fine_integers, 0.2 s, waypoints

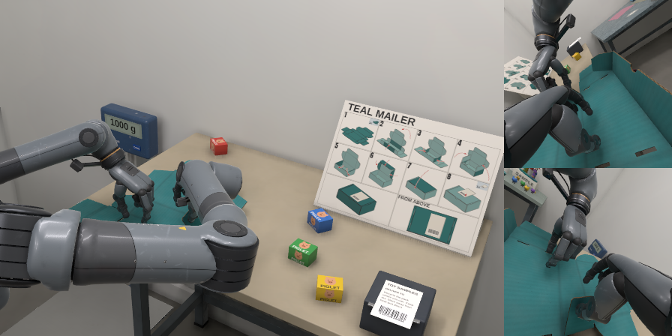R 645 -97 67, 14 25 -96, 49 82 29, 24, tips 16 18 124, 26 74 125, 6 44 74, -13 41 66. L 586 13 41, -1 -4 -100, -18 98 -4, 24, tips 17 -19 123, 26 -74 124, 6 -44 73, -13 -40 65. Base. Camera -274 -765 801, 78 42 -48, 49 -87 5
64536,-9672,6689,8096,29310,4291,2430,1622,1813,12363,2597,7380,12513,560,4405,7449,-1315,4066,6631,58597,1321,4056,2823,-31127,676,2375,1732,-1864,12295,2601,-7391,12399,560,-4386,7324,-1313,-4017,6505,0,0,0

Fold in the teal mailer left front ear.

61539,-9102,6836,9867,29131,2822,2376,1679,1842,12368,2578,7386,12510,560,4404,7531,-1305,4073,6630,56562,3889,7765,2805,-31196,2990,0,2032,-5564,11096,2301,-3891,11099,560,-4384,7017,-1313,-4016,6220,-12,0,5
